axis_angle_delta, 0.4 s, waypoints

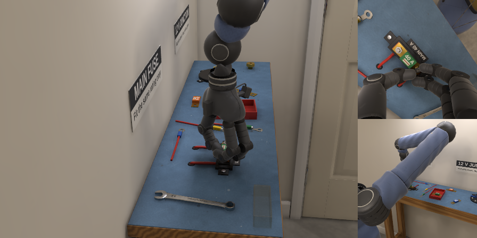R 703 35 25, -1 -1 -100, -73 69 0, 0, tips 0 -14 159, 15 13 163, -15 -1 155. Camera 617 902 550, 19 -88 -44, -98 -19 -3

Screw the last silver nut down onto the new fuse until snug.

position: 0.2 0.1 -0.1; rotation: 0.46 -0.17 -0.87 2.0; gripper: 2.2; thumb: 0.0 -1.1 0.1; index: 0.0 1.2 -0.2; middle: 0.0 1.8 0.4
